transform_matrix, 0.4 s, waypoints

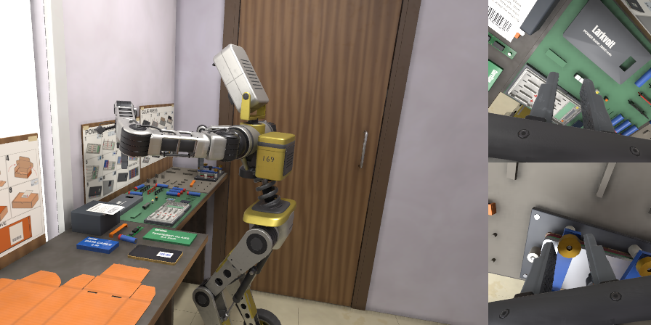R 469 -343 64, 0 0 -100, 68 -73 0, 34. L 440 280 202, 0 0 -100, 65 -76 0, 27. Base. Camera -417 1194 515, 36 -90 -23, -92 -39 7
right matrix: 0.732 0.681 0.003 0.469 0.681 -0.732 0.003 -0.343 0.005 0.000 -1.000 0.064; gripper: 0.034
left matrix: 0.764 0.645 -0.001 0.440 0.645 -0.764 0.001 0.280 0.000 -0.001 -1.000 0.202; gripper: 0.027
base: 0.000 0.000 0.000

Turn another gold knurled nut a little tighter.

right matrix: 0.690 0.724 0.002 0.471 0.724 -0.690 0.000 -0.349 0.001 0.001 -1.000 0.090
